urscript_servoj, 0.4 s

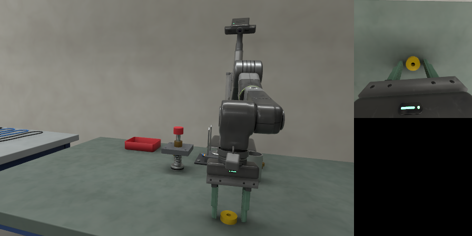R joints -7 72 29 0 75 0, 819 23 15, 7 1 -100, 12 -99 0, 55. Torso joints 446. Base. Camera 1301 32 300, -95 -28 -14, -28 96 3
servoj([-0.1174, 1.2559, 0.5050, -0.0028, 1.3042, 0.0014])
rq_move(127)
set_torso([0.446])
set_base([0.000, 0.000, 0.0000])

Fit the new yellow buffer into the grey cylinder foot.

servoj([-0.1179, 1.3129, 0.3859, -0.0038, 1.4390, 0.0017])
